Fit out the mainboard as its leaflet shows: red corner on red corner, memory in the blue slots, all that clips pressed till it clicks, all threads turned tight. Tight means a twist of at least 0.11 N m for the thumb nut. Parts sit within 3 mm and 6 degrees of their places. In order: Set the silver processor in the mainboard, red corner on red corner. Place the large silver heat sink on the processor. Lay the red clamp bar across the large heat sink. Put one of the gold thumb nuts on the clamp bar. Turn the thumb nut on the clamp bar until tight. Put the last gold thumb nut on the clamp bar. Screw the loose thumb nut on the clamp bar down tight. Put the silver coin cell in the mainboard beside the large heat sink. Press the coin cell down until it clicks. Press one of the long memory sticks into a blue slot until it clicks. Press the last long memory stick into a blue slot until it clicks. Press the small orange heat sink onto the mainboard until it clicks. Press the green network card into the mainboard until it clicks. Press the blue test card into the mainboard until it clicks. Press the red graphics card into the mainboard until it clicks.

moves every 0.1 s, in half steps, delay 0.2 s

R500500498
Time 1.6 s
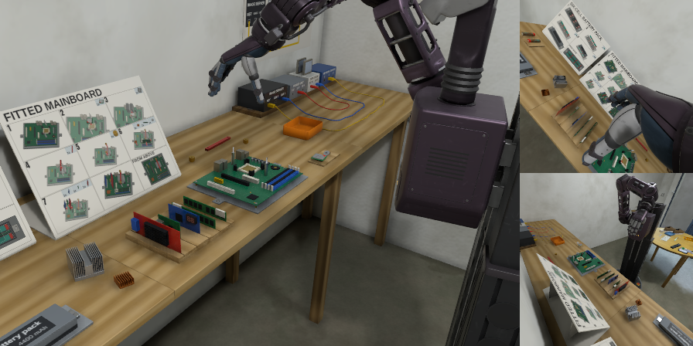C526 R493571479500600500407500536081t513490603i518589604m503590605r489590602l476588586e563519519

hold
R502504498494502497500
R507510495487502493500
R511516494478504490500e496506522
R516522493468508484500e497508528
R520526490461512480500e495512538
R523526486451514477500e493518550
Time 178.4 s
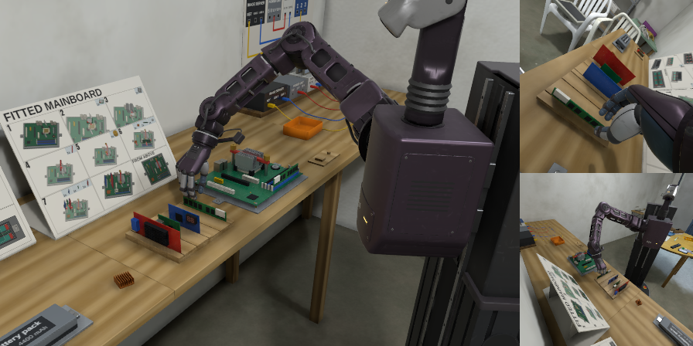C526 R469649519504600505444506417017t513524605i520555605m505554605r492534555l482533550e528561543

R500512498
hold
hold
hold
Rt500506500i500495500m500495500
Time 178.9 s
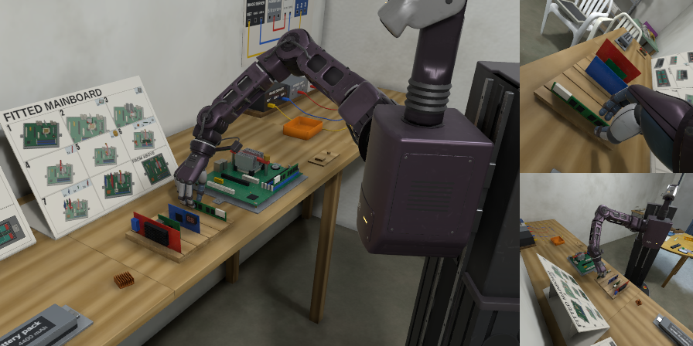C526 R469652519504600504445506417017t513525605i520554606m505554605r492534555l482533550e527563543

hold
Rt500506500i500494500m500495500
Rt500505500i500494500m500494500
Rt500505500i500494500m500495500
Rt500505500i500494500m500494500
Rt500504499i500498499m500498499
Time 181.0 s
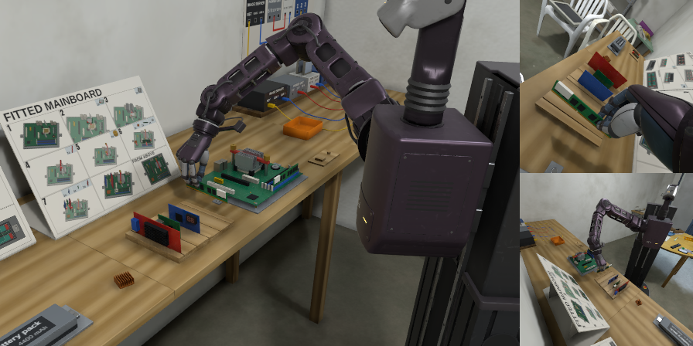C526 R472636522503600505438506422000t513533604i520546605m505546605r492535548l482534543e536551543

R567482557500552502500
R567486557500552500500
R567488555502550500500
R567486557502552500500
R567488557502552500500
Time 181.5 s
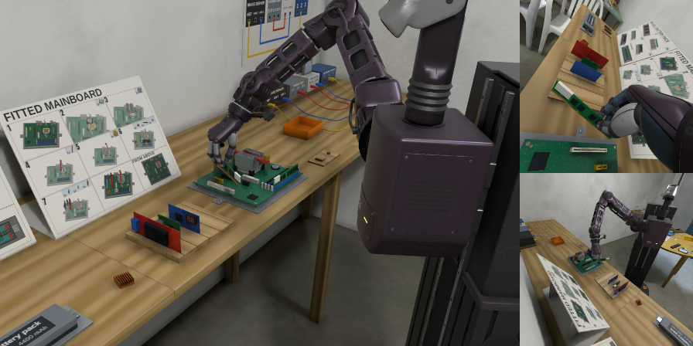C526 R490630538502600503408503460000t513533604i520546606m505546605r492536547l482535543e556542543

R567488557502552500500
R566488559502550500500
R565486557502550500500
R567486557502552500500
R567488557502552500500
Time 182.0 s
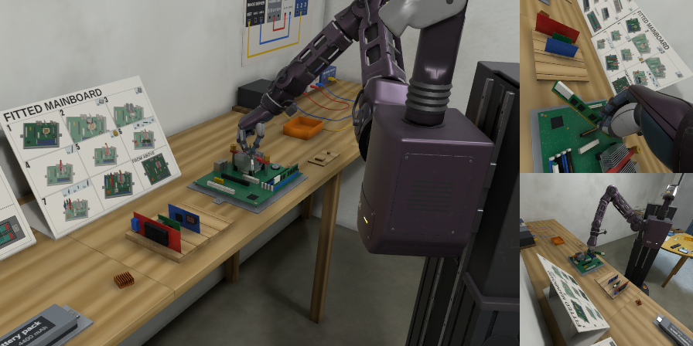C526 R507627553502600502400502504000t513533604i520546606m505546605r492536547l482535543e571535539

R565490557502550500500
R565496557502550500500
R563508555500550502500
R551538544500540500500
R533568531502528500500
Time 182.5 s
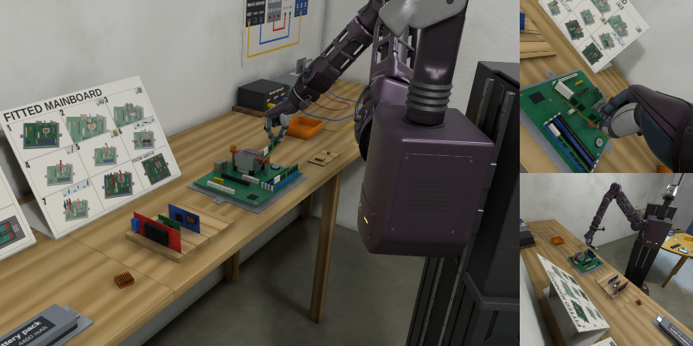C526 R523627568501600501412500547000t513533604i520546606m505546605r492536547l481535543e580532535

R515584515502514498500
R505578505e496560544
R500548498e493538527
R499518496e496516511
Re498504502
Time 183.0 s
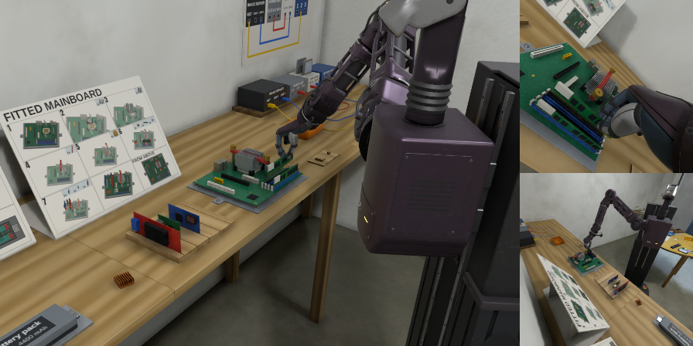C526 R527643571501600502416500554000t513533604i520546606m505546605r492536547l481535543e581544544

hold
hold
R498506498500500502500
R498514498498498502500i498492497
R498518498498498502500
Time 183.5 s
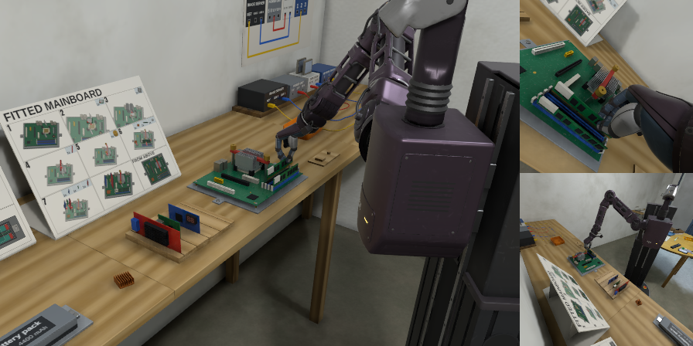C526 R527644571501600502416500554000t513533604i520546606m505546605r492536547l481535543e581545544

R498516498498498502500
R496510497
R498506498
R500506498
R501510496
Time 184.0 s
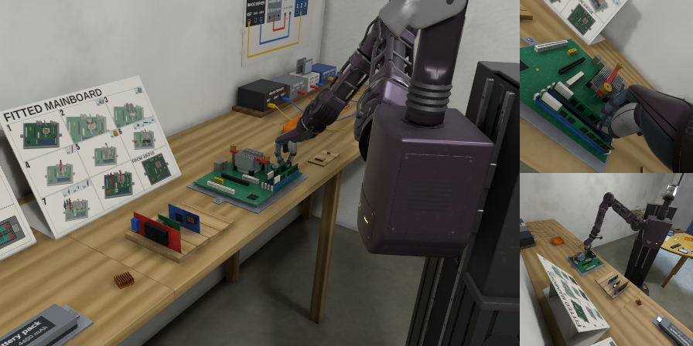C526 R526648571500600500415500553000t513533604i519546605m505546605r492536547l481535543e582549546

R501510496
hold
hold
R500508498t501514494i499492496m500494497
R500514498t502524489i498487494m500489495l501500501
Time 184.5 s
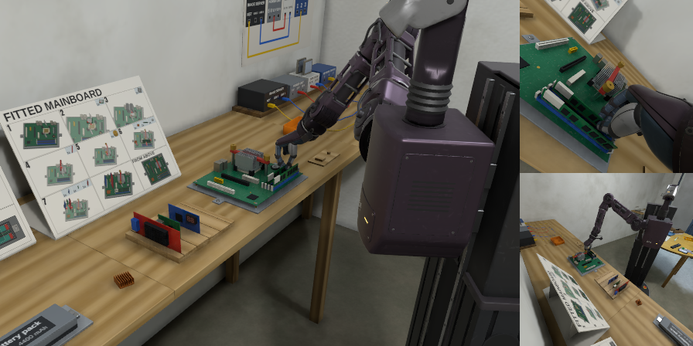C526 R527649570500600500415500553000t512533604i519546605m505546605r492536547l481535543e582550547

R498518498t504529484i497484492m499487492
R498522498t504529484m499487493
R498522498m497488494
R498518498t504529484i497485493m498487493l500500499
R498512500
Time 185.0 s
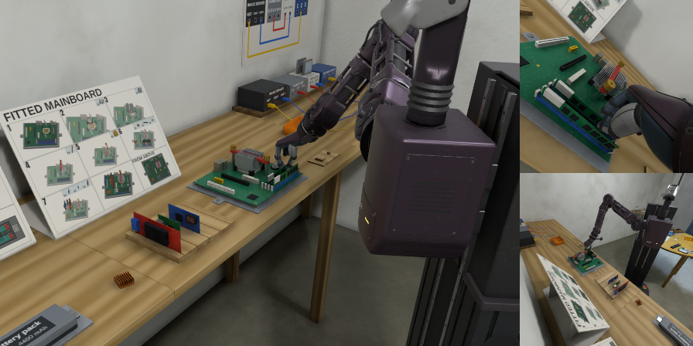C526 R527650570499600501415499553000t512534604i518545605m505545604r492536547l482535543e582551548

R498504498498500498500
R498496498
R498492498
R499492496
R499492496
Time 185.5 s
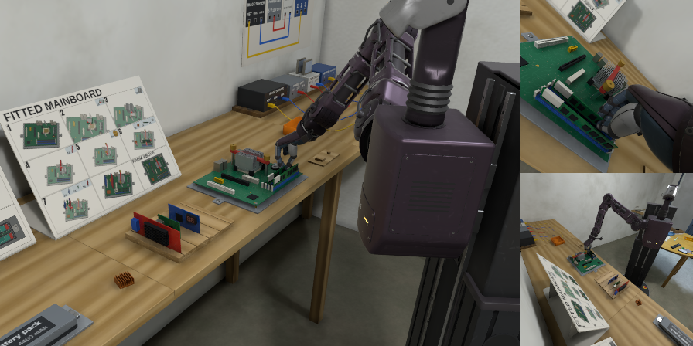C526 R527649571500600500416500554000t513534604i522545605m506545604r492536547l482535542e582550547

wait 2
Rt502516493i497493497m499493496
Rt500501500i500499500m500499500
Rt500498500i500502500m500502500
Rt500496500i501504500m500504500
Rm500504499
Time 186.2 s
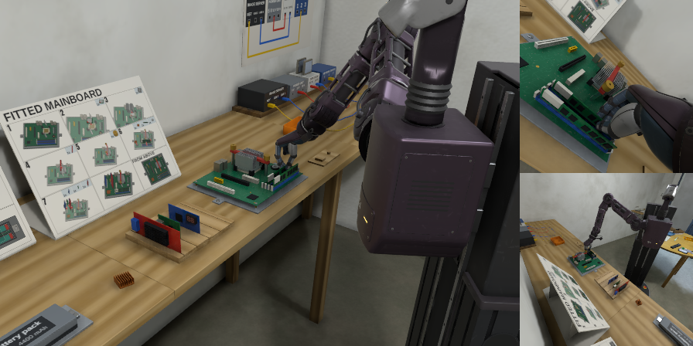C526 R527649571500600500416500554003t513531605i522546605m506547605r492536547l482535542e582549547

Ri500503500
Ri499502500m500502500r500499503l500499501
Ri498501500l500498504
R498484498
R495452493r500500502
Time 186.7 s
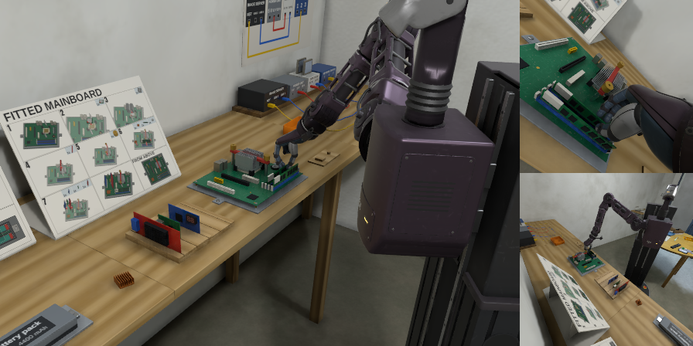C526 R527648570500600500416500553009t513529604i522550605m506550605r492535549l482534544e582549547

R484428475502494500500r500500503l500500503
R464424444500488500500m499500500
R447430423500482500500l501500503
R439434411500478500500r500500502l500500501
R443442414500478500500i499500500l500500501
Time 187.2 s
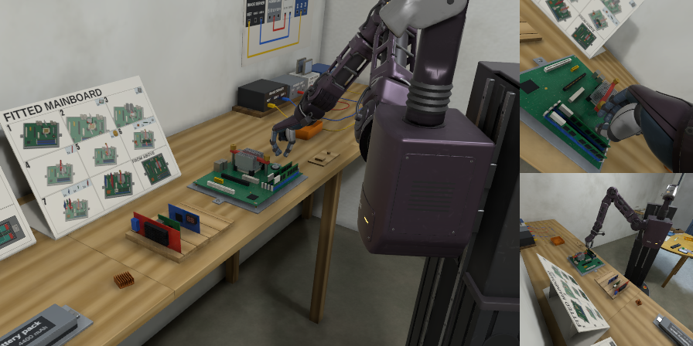C526 R520633561500600501412500547009t513529604i521550605m505550605r492535553l482533549e578535538

R449448423498482500500
R466464445498488500500r500499501
R483482472
R495496493500498502500
hold
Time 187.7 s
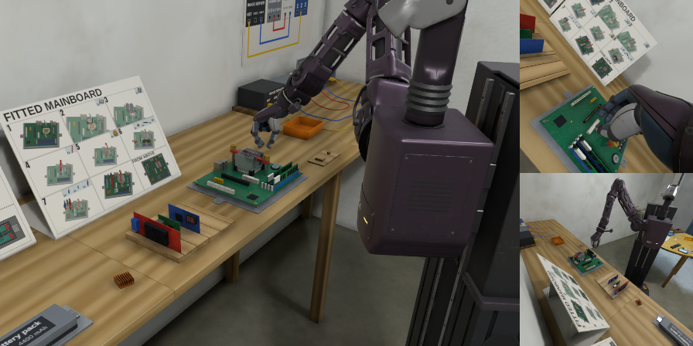C526 R510622545501600501406500535009t513529604i520550605m505550605r492534555l482533550e571525529

hold
hold
hold
R496498497
hold
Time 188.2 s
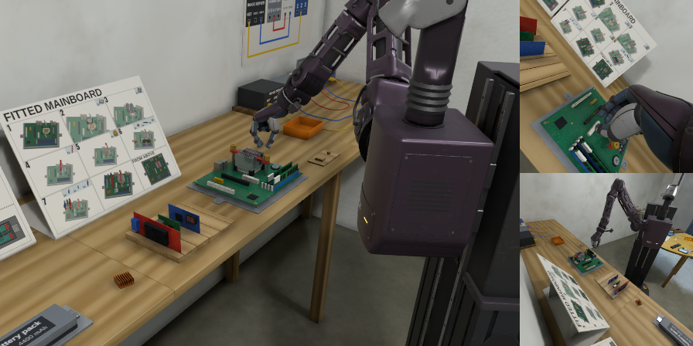C526 R510622545500600501406500535009t513529604i520550605m505550605r492534555l482533550e571525530

hold
hold
R498500500
R494502501499500504500
R489504502499502508500
R483506503499504514500
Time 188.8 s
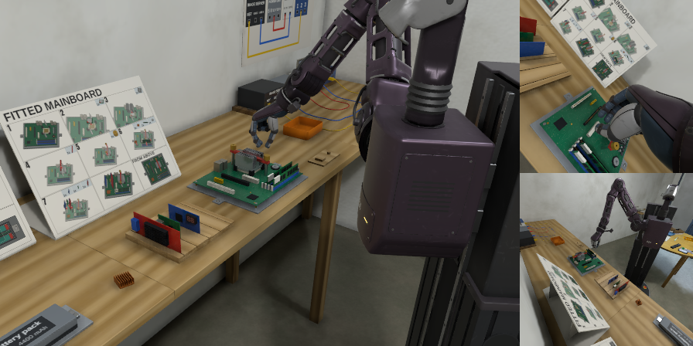C526 R509623546498600500406498535009t513529604i520550605m505550605r492534555l482533550e571526530

R475510501499504518500e532550545
R466514498496504520500e540570556
R459522492494504519500e539590564
R452528483495502517500e529606564
R445530467493498513500e513618561
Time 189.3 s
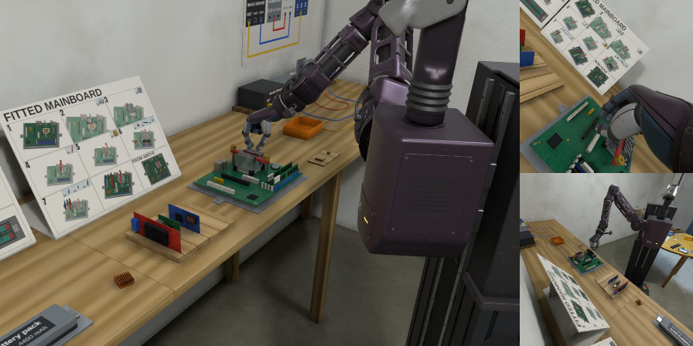C526 R502626546484599498409487539009t513529604i520550605m505550605r492534555l482533550e579540542

R437532445491492506500e493630558
R429528422492484500500e470634551
R427520399493472495500e444626538
R427508378496460491500e418614525
R436492364500450490500e402594510
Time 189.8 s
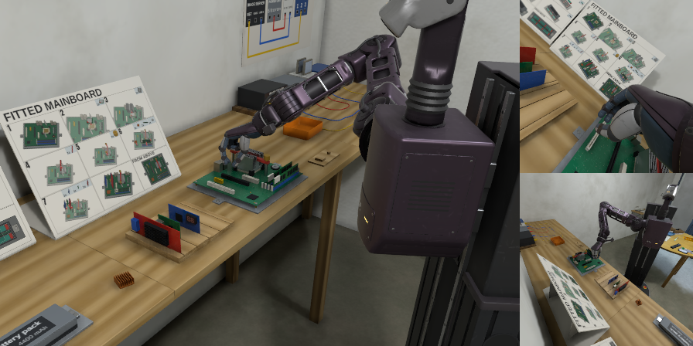C526 R486633530481598488406485530009t513529604i520550605m505550605r492534555l482533550e574572555

R450476356504440491500e392572500
R465464359508434491500e390550488
R478456366513432494500e392528480
R492456382515436497500e401510473
R502456401517440497500e415494474
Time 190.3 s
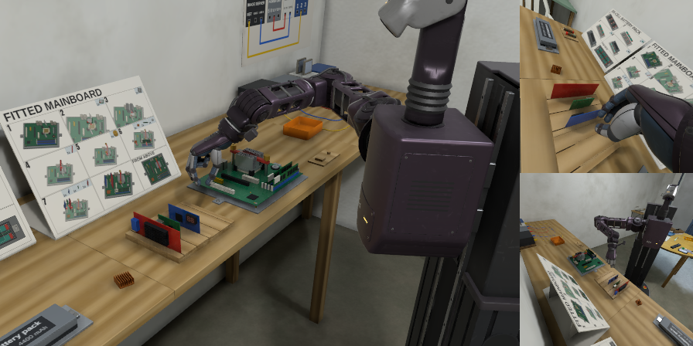C526 R475627496496599488403494479009t513529604i520550605m505550605r492534555l482533550e547589554

R508462424516450499500
R510470445512462500500
R509480465508476500500
R505490483504488501500
R501496494500496500500
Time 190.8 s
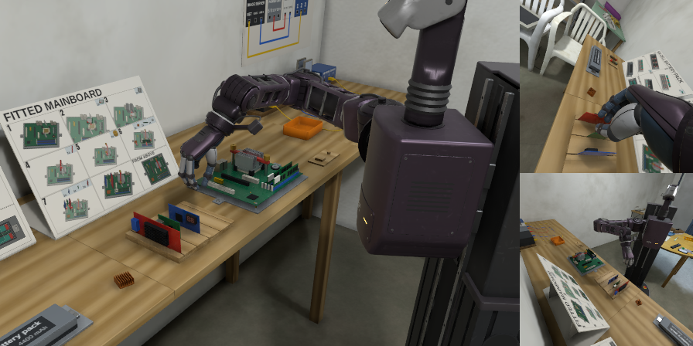C526 R476618478500600500419500441009t513529604i520550605m505550605r492534555l482533550e530587548

hold
R500500498
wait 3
R502500498
R504500499
hold
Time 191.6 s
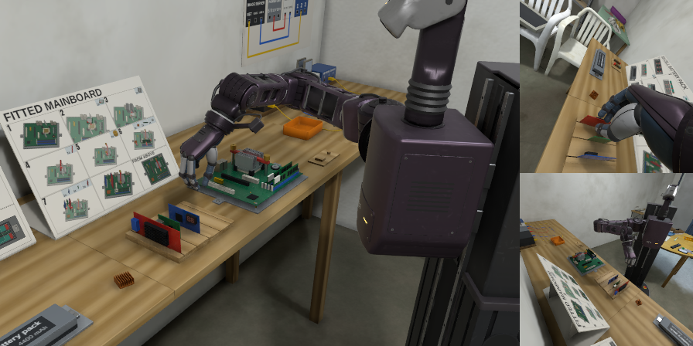C526 R476618478500600500420500440009t513529604i520550605m505550605r492534555l482533550e530587548

hold
R495504493t499498500i500502500m500502500
R470522474t499486500i500514500m500514500
R444542453t500481500i500518500m500518500
R424556439
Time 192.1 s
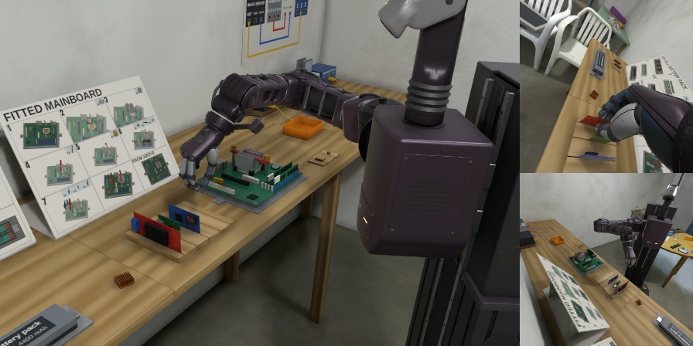C526 R475620476500600500420500440016t512525604i520554605m505554605r492534555l482533550e528588546

R417560432t500492500m500507500e424528439
R416562429
R417562432
R419564434502498502500
R426560439
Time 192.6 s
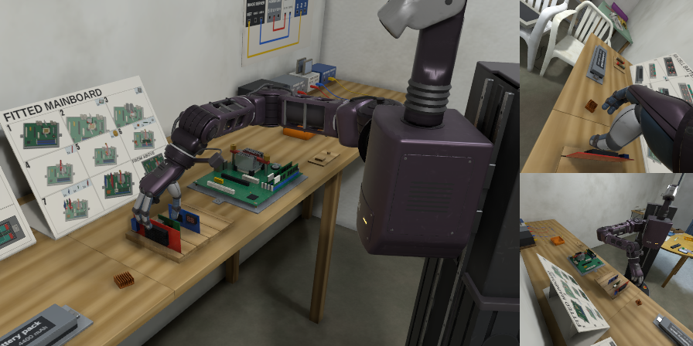C526 R454635460501600500420501440046t513510605i520568605m505569605r492534555l482533550e509596530

R444562453
R463558469
R485536485
R497514495
hold
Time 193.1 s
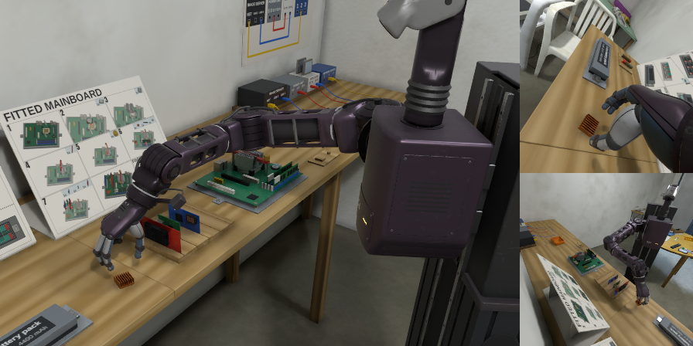C526 R441649450501600500420501440046t513510605i520569605m505569605r492534555l482533550e501604516

hold
R500498498
R501508496
R501528494498502502500
R501540494
R501538496
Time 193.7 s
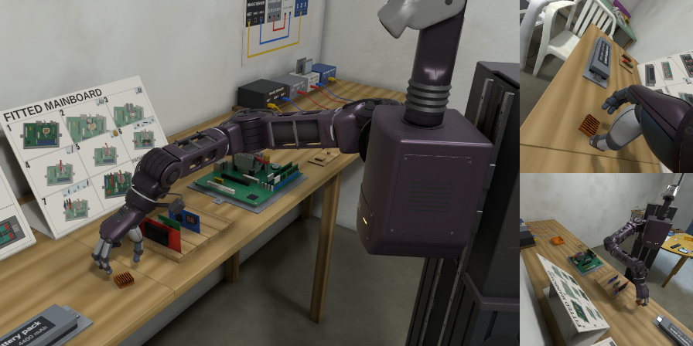C526 R441651449500600500420500440046t513510605i520569605m505569605r492534555l482533550e501605516

R500524498
R502512498
hold
hold
hold
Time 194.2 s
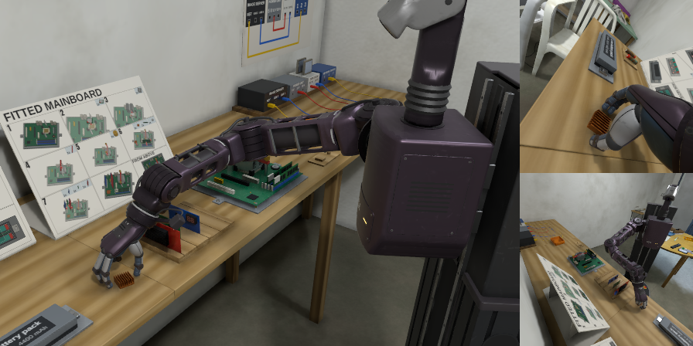C526 R441658449500600499420499440046t513510605i520569605m505569605r492534555l482533550e502609515

Rt500506500i500495500m500495500
hold
Ri500495500
Rt500505500i500495500m500496500
Rt500504500i500495500m500496500
Rt500504500i500495500m500496500
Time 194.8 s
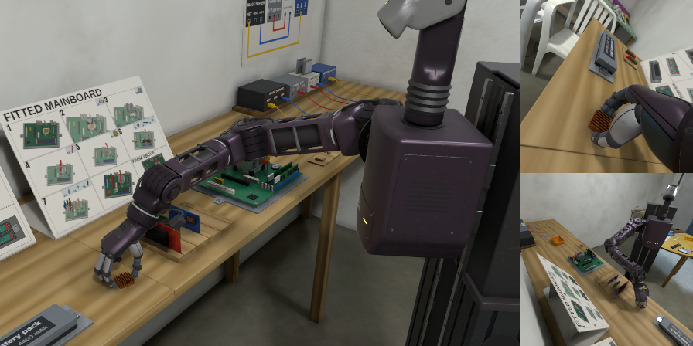C526 R441658449499600499420499440034t513516605i520563605m505563605r492534555l482533550e502609515

Rt500504500i500495500m500496500
Rt500505500i500497500m500496501
Rt500500499i500500499m500496501
Rt501509498i500495499m500497499
Rt502519495i499491498m500494497r500500498l501500498
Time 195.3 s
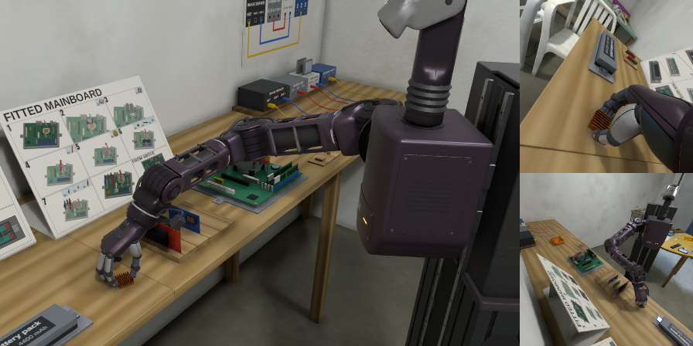C526 R441657449499600499420499440027t513518605i520559605m505558606r492534555l482533550e502608515

Rt502526492i499488497m500490495
Rr500500497
Ri498487496m499489496l500500498
R502492498r500500498
R502482498t503524492r500500498l500500498
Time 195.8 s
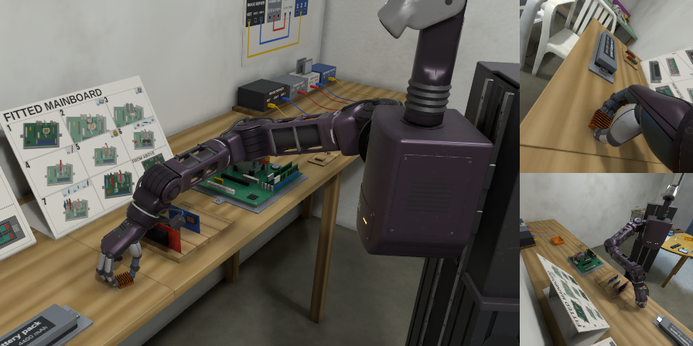C526 R441657449499600499420499440025t512521604i520558605m505558605r492534552l482533547e502609515

R500472498
R500468498r500500498l500501498
R502474498
R502484498r500501498l500501498
hold
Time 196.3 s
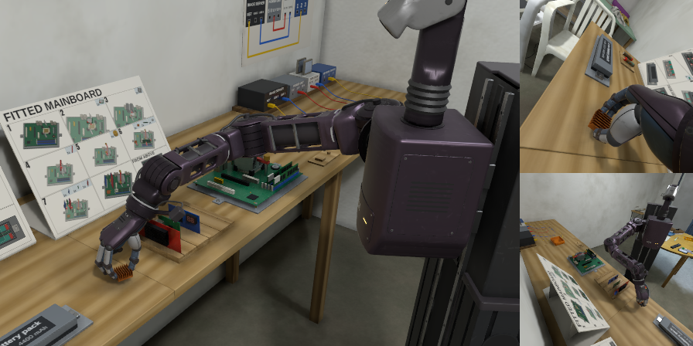C526 R441652449499600499420499440024t512521604i519558605m505558605r492534550l482534544e502606516

hold
hold
R502462498r499501499l500501499
R504424503e494456511
R518404522500496500500
R538416548500494500500
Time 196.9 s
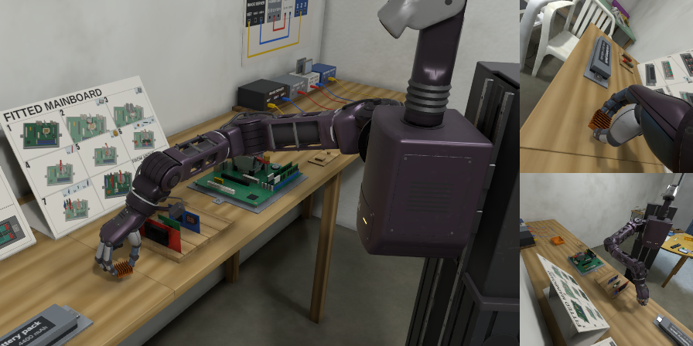C526 R441644449499600499420499440024t513521604i519558605m505558605r492535547l482535543e501602517

R557448576500492500500
R570480593500490498500
R577502600500488498500
R578508602500488498500
R577510600500488498500
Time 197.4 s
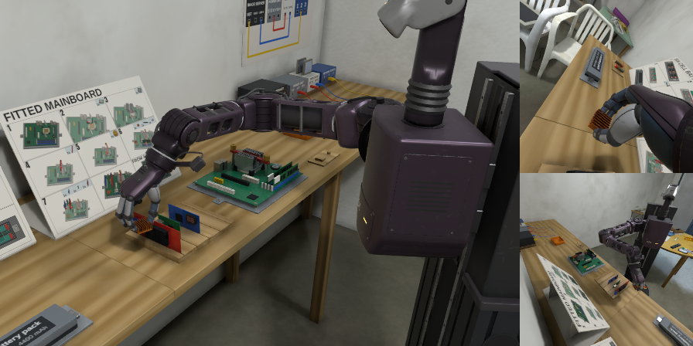C526 R453633466499600499424499435024t513521604i519558605m505558605r491535547l482535543e515595536

R577512600498488498500
R575510600498488498500
R577510602500488498500
R577512602500488498500
R577512602500488498500
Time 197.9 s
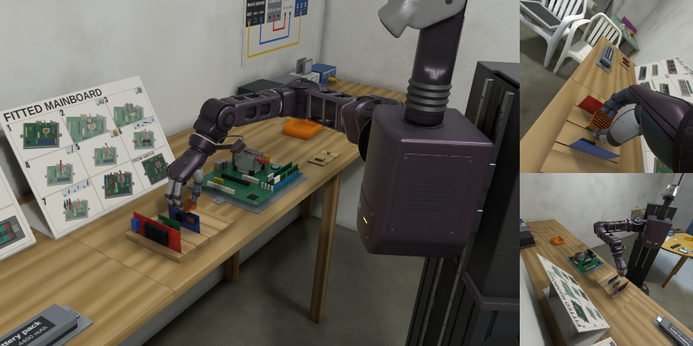C526 R472635492500600498431499428024t513521604i519558605m505558605r491535547l482535543e542591552

R575510601500488498500
R575510601500488498500
R575512601498490498500
R573514599498490500500e578472498
R566524592500490500500e560482495
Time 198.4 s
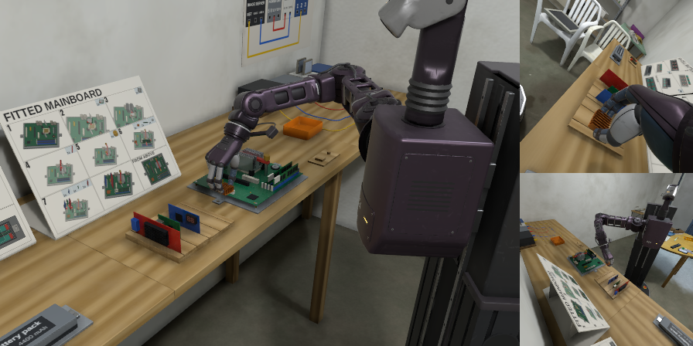C526 R493638520501600498439499421024t513521604i519558605m505558605r491535547l482535543e568581556

R557536578500490498500
R536554547
R515562519
R504544503
hold
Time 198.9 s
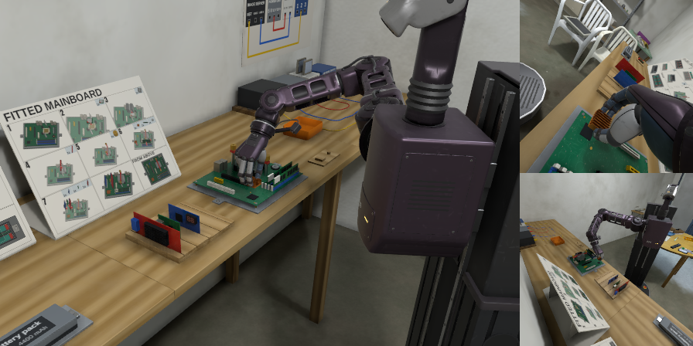C526 R505647536501600497444498417024t513521604i519558605m505558605r491535547l482535543e575579556

R500502498502500500500
Rt502524492m500489495r500501499
hold
hold
R498498498
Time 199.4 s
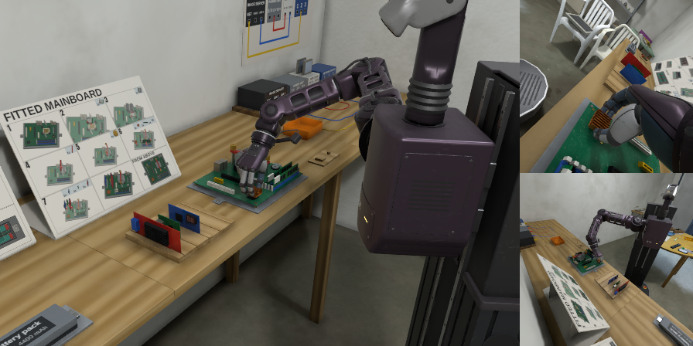C526 R505651537501600498444499417024t512521604i519558605m505558605r491536547l482535542e575579556

hold
R496498497
hold
hold
hold
R498502498498500498500
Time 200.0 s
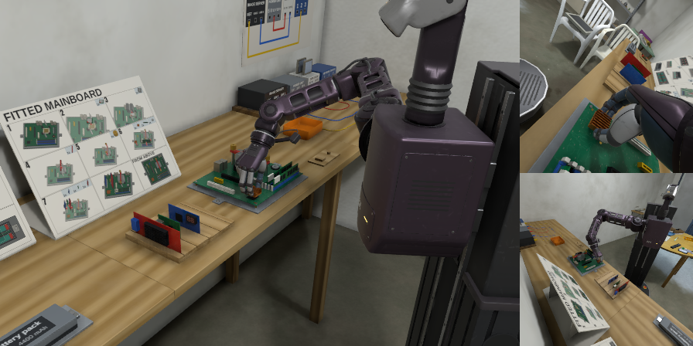C526 R505651537501600498444499417024t512521604i519557605m505558604r491536547l482535542e574580556

R496506497
hold
R498502498500498498500
R500504498
R500506498
R500506498
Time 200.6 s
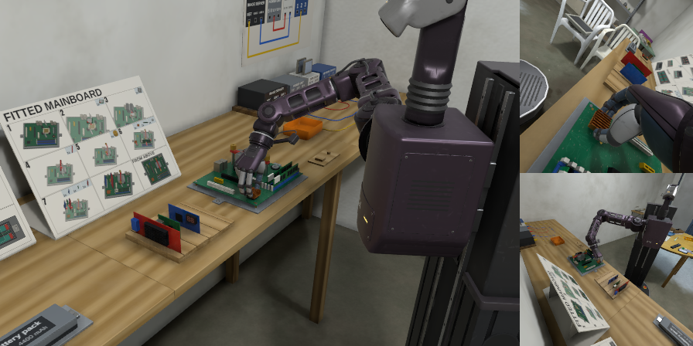C526 R504652537503600497445499417024t512521604i519557605m505558604r491536547l482535542e573580556

hold
hold
R500506500
R500512498
R500518498500502500500
R500522500
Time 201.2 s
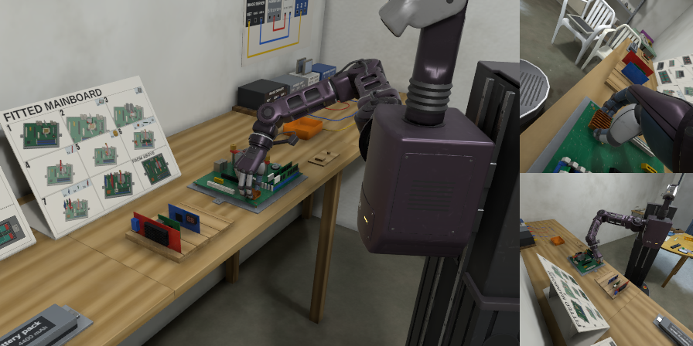C526 R504653537503600497445499417024t512521604i519557605m505558604r491536547l482535542e572580556

R500522500
Ri499488497m500490498
R502510500
R502502500
R500496500
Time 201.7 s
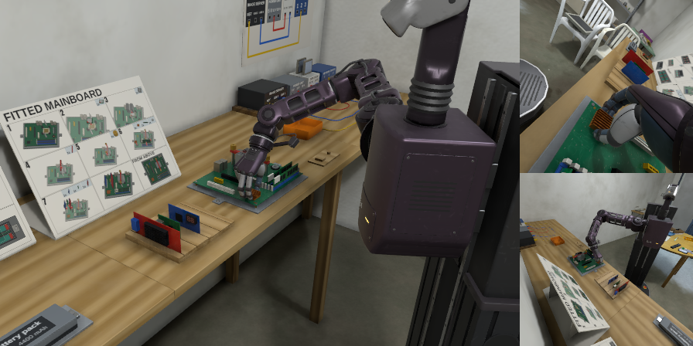C526 R504654536502600497444499417024t512520604i520557605m505558604r491536547l482535542e572581556

R500492498
R500492498
hold
hold
Rt501512497i499493498m500494498
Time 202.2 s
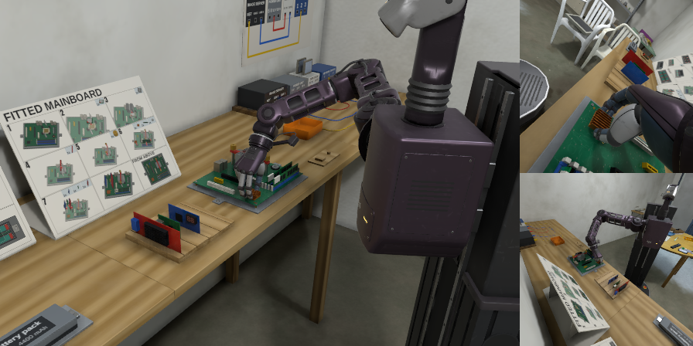C526 R504653537503600497444499417025t512521604i520558605m505559605r491536547l482535542e573580556

Rt500501500i500499500m500499500
Rt500498500i500502500m500502500
Rt500496500i500504500m500504500
Rt500492500i500508500m500508500r500500501l500499501
Rm500507500r500498505l500498504
R500500498t500496500i500503500m500503500r500499504l500499503
Rr500498504l501499505
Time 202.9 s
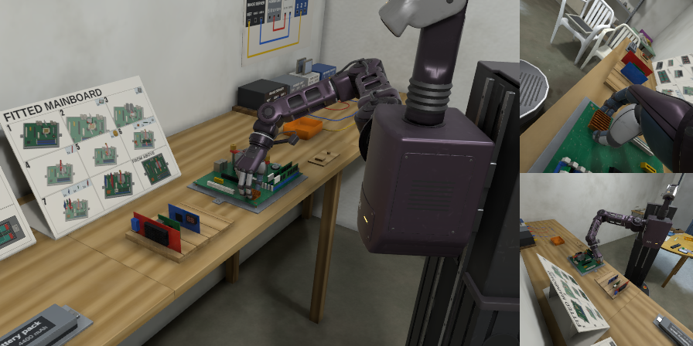C526 R504652537503600497444499417038t512514605i520564606m505565606r492536547l482535543e573580556

R499482496r500499504l500500503
R495454493r500499504
R478442476502500500500t501501500r500501503l500500501
R448450443504500499500r500500501
R424468419504498499500r500500501l501500501
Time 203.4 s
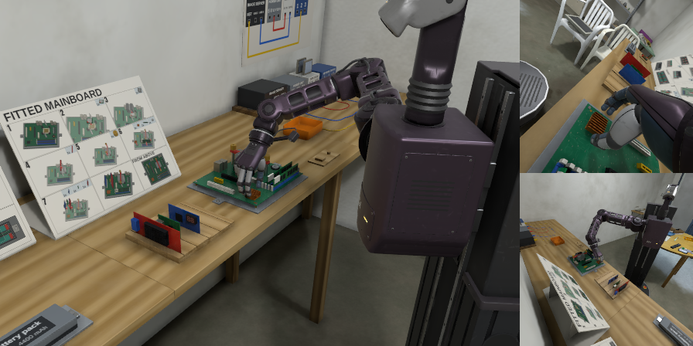C526 R504647536503600497444499417041t512512605i520566606m505566606r492533554l481534548e574579556

R413478410504498499500
R413482410504500501500l500500501
R415480409504500501500
R417480409506500501500l500499501
R417482409506500501500
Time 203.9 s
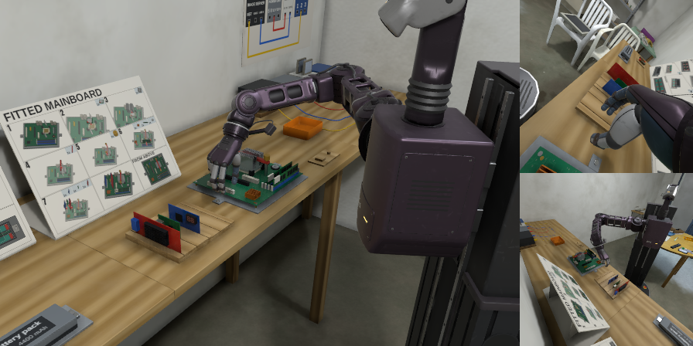C526 R484640516504600501444503417041t513513605i520566606m505566606r492534556l482534549e553587555

R417484409504500501500e393520462
R419486413504500501500e395508454
R430496426504500501500e415510456
R451516446504500501500
R475526469
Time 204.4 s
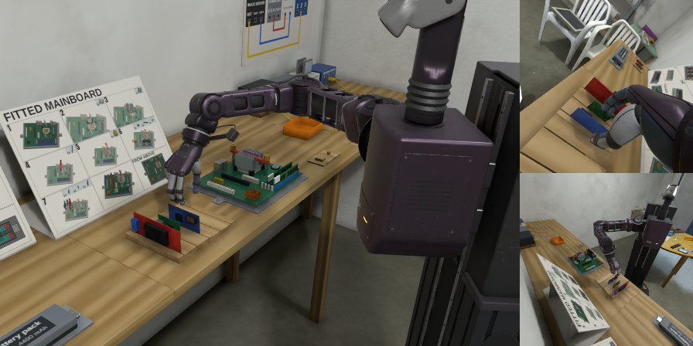C526 R461636492504600506445507417041t513513605i520566606m505566606r492534556l482533550e526592545

hold
R499504496
hold
hold
hold
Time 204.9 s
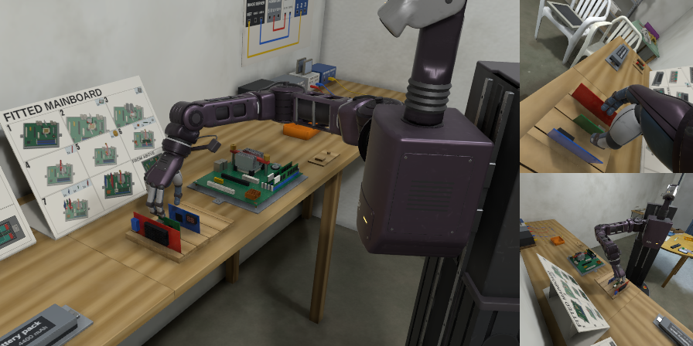C526 R458639488504600507445508417041t513513605i520566606m505566606r492534556l482533550e522594542

hold
R504498499
hold
R504498499
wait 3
R500500498t500512500i500488500m500488500
